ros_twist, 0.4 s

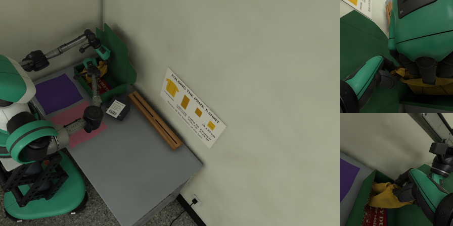R 546 238 160, 25 29 -92, 22 91 35, 1, tips 15 44 122, 21 61 126, 5 59 127, -13 51 121, -28 53 109. L 657 245 158, 17 23 -96, -33 93 17, 1, tips 17 -46 121, 20 -62 126, 3 -61 126, -13 -53 122, -27 -56 109. Base. Camera -39 -819 1534, 48 30 -82, 74 -64 19

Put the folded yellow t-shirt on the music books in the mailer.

right_twist: {linear: {x: 0.005, y: -0.095, z: -0.079}, angular: {x: -0.17, y: 0.05, z: -0.02}}
right_gripper: {position: 0.000}
right_thumb: {thumb_x: 0.000, thumb_y: 0.000, thumb_z: 0.000}
right_index: {index_x: 0.000, index_y: 0.000, index_z: 0.000}
right_middle: {middle_x: 0.000, middle_y: 0.000, middle_z: 0.000}
right_ring: {ring_x: 0.000, ring_y: 0.000, ring_z: 0.000}
right_little: {little_x: 0.000, little_y: 0.000, little_z: 0.000}
left_twist: {linear: {x: 0.003, y: -0.095, z: -0.075}, angular: {x: -0.05, y: -0.03, z: -0.02}}
left_gripper: {position: 0.000}
left_thumb: {thumb_x: 0.000, thumb_y: 0.000, thumb_z: 0.000}
left_index: {index_x: 0.000, index_y: 0.000, index_z: 0.000}
left_middle: {middle_x: 0.000, middle_y: 0.000, middle_z: 0.000}
left_ring: {ring_x: 0.000, ring_y: 0.000, ring_z: 0.000}
left_little: {little_x: 0.000, little_y: 0.000, little_z: 0.000}
cmd_vel: {linear: {x: 0.000, y: 0.000}, angular: {z: 0.000}}
